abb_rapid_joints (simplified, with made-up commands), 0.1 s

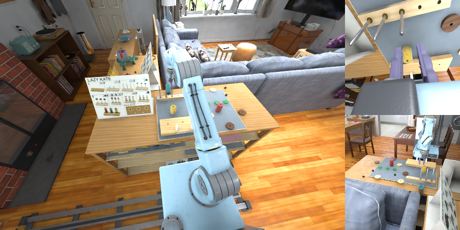R joints -8 53 -8 58 -17 83 -22, 719 50 190, -1 0 -100, -3 -100 0, 23. Torso joints 534. Base. Head -10 52. Camera 15 172 715, 61 -11 -79, -18 -98 0
MoveAbsJ [-8.1,52.8,-8.4,58.2,-16.8,82.8,-21.6], v10, fine, tool0;
g_MoveTo 23.1;
Set_torso [534.4];
Set_base [0.0,0.0,0.0];
Set_head [-10.1,51.9];

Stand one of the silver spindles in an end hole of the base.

MoveAbsJ [-7.9,55.0,-8.5,53.7,-17.5,85.4,-22.3], v200, fine, tool0;
Set_base [0.1,0.3,0.0];
